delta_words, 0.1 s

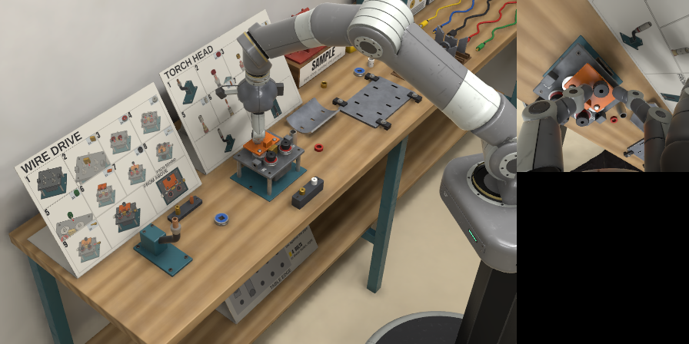R -1 1228 1504, -1 99 10, -8 -10 99, 29, tips 0 -28 176, 30 120 161, 0 25 178, -30 124 158. Base. Camera 2221, 0 68 74, 100 0 0

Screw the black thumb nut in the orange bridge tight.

R near 1 tipaway 0 close 1t500500500i500503497m500499500r500501499 B500500500
